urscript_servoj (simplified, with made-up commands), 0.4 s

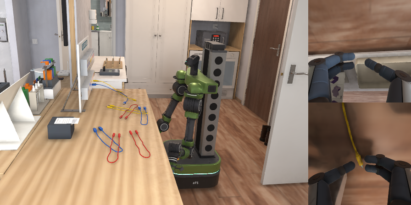R joints -6 16 50 41 -72 76, 507 -111 22, -2 -3 -100, 10 -99 3, 19, tips 0 -18 128, 12 18 130, -12 18 130. L joints 58 1 125 -7 -85 -157, 312 579 343, 17 -3 -98, 17 99 0, 21, tips 0 19 129, 12 -18 130, -12 -18 130. Torso joints 26. Base. Camera 649 2165 1429, -13 -94 -31, -99 13 5
right: servoj([-0.1034, 0.2867, 0.8732, 0.7114, -1.2649, 1.3261])
right: rq_move(216)
right: set_thumb([0.000, -0.018, 0.128])
right: set_index([0.012, 0.018, 0.130])
right: set_middle([-0.012, 0.018, 0.130])
left: servoj([1.0208, 0.0215, 2.1731, -0.1138, -1.4860, -2.7324])
left: rq_move(213)
left: set_thumb([0.000, 0.019, 0.129])
left: set_index([0.012, -0.018, 0.130])
left: set_middle([-0.012, -0.018, 0.130])
set_torso([0.026])
set_base([0.000, 0.000, 0.0000])

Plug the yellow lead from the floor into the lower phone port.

right: servoj([-0.1039, 0.3627, 0.6662, 0.7372, -1.1786, 1.2251])
right: rq_move(214)
right: set_thumb([0.000, -0.020, 0.130])
right: set_index([0.012, 0.019, 0.130])
right: set_middle([-0.012, 0.019, 0.131])
left: set_thumb([0.000, 0.020, 0.129])
set_base([0.000, 0.000, -0.0001])
